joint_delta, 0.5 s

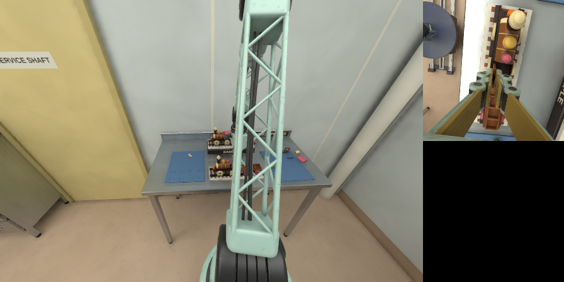R joints 62 32 127 -1 21 -100, 312 -525 1043, 0 -1 -100, 63 -78 0, 5. Torso joints 244. Base. Camera 31 138 1691, 48 -67 -57, -81 -58 0

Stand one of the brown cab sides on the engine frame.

R501507500508494492495 B500500500
